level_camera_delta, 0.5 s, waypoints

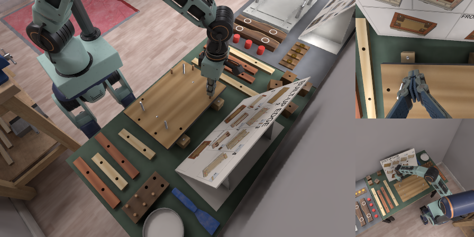R 97 602 453, 1 100 0, -43 1 -90, 0. Base. Camera 706, -4 87 49, 100 5 0

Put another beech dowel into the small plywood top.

R500486500501501500526 B500500500
